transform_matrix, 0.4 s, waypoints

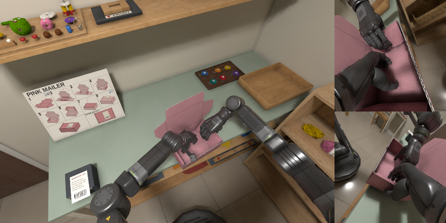R 508 -173 856, -2 7 -100, -22 97 7, 36, tips 15 21 124, 21 71 125, 4 73 125, -13 73 121, -28 73 109. L 493 -45 837, 1 0 -100, -47 88 0, 60, tips 16 -9 125, 21 -84 125, 4 -84 125, -12 -85 122, -28 -87 109. Base. Camera 169 130 1640, 58 -13 -80, -28 -96 -4
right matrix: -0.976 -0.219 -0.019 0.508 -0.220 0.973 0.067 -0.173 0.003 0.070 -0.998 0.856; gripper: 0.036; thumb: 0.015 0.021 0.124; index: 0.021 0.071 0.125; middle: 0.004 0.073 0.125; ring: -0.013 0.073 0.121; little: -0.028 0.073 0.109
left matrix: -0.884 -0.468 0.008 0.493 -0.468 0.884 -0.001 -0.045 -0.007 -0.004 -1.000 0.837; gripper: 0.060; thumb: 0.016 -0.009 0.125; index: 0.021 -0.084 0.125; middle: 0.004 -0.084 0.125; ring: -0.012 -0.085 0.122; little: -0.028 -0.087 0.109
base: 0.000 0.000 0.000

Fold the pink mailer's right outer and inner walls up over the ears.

right matrix: -0.976 -0.219 -0.010 0.508 -0.219 0.974 0.052 -0.174 -0.001 0.052 -0.999 0.855; gripper: 0.006; thumb: 0.017 0.043 0.119; index: 0.021 0.061 0.123; middle: 0.004 0.066 0.124; ring: -0.013 0.070 0.121; little: -0.028 0.068 0.109
left matrix: -0.885 -0.466 0.005 0.491 -0.466 0.885 0.002 -0.043 -0.005 -0.001 -1.000 0.831; thumb: 0.014 -0.010 0.125; index: 0.022 -0.085 0.125; middle: 0.005 -0.086 0.125
base: 0.000 0.000 0.001
